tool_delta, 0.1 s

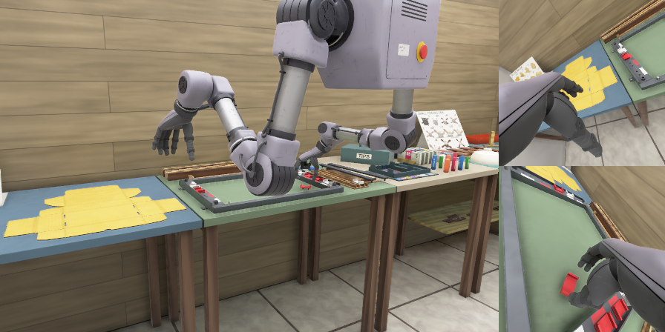R 248 403 1567, -3 100 2, -94 -4 34, 52, tips 15 13 124, 24 80 126, 5 81 125, -11 40 66, -27 37 60. L -201 206 1068, 0 100 0, 67 0 -74, 96, tips 15 12 123, 26 -105 124, 5 -106 125, -16 -106 122, -40 -102 103. Base. Camera 462, 0 22 98, 100 0 0

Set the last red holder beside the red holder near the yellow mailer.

R500500499500500491501t500500500i500500500m500500500r500500500l500500500 L500500500t500500500 B500500500
